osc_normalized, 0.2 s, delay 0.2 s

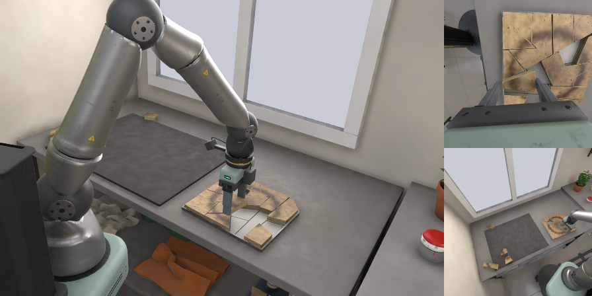R 306 -317 73, 0 0 -100, 96 -28 0, 73. Base. Camera -553 -440 685, 87 17 -46, 22 -97 6

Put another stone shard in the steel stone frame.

[-0.015, -0.012, -0.070, 0.002, 0.000, 0.034, -0.15, 0.000, 0.000, 0.000]
